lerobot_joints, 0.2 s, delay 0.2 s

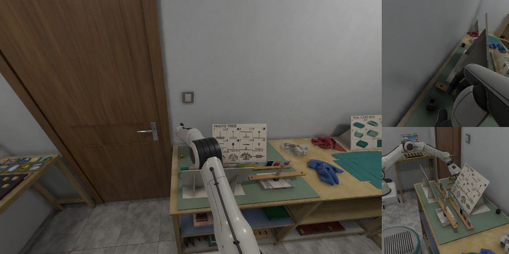R joints -12 53 66 -68 67 114, 855 20 56, 37 2 -93, 8 -100 1, 23, tips 24 36 154, 24 98 156, 9 62 105, -14 57 94, -30 55 84. Torso joints 527. Base. Camera 32 149 775, 84 -8 -53, -9 -100 0
{"j1.pos": -12.2, "j2.pos": 53.2, "j3.pos": 66.1, "j4.pos": -68.2, "j5.pos": 66.7, "j6.pos": 114.2, "grip.pos": 17, "thumb_x.pos": 23.8, "thumb_y.pos": 35.6, "thumb_z.pos": 154.5, "index_x.pos": 23.7, "index_y.pos": 97.5, "index_z.pos": 156.2, "middle_x.pos": 9.2, "middle_y.pos": 62.1, "middle_z.pos": 105.0, "ring_x.pos": -14.2, "ring_y.pos": 56.8, "ring_z.pos": 93.8, "little_x.pos": -30.1, "little_y.pos": 55.1, "little_z.pos": 84.5, "t1.pos": 526.5, "forward.pos": 0.0, "left.pos": 0.0, "turn_left.pos": 0.0}

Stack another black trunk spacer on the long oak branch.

{"j1.pos": -10.1, "j2.pos": 54.8, "j3.pos": 66.6, "j4.pos": -66.5, "j5.pos": 54.7, "j6.pos": 110.8, "grip.pos": 16, "thumb_x.pos": 23.8, "thumb_y.pos": 37.1, "thumb_z.pos": 154.5, "index_x.pos": 23.6, "index_y.pos": 96.5, "index_z.pos": 156.1, "middle_x.pos": 9.2, "middle_y.pos": 62.1, "middle_z.pos": 105.1, "ring_x.pos": -14.3, "ring_y.pos": 57.6, "ring_z.pos": 92.9, "little_x.pos": -29.8, "little_y.pos": 55.1, "little_z.pos": 84.6, "t1.pos": 526.5, "forward.pos": 0.0, "left.pos": 0.2, "turn_left.pos": 0.0}
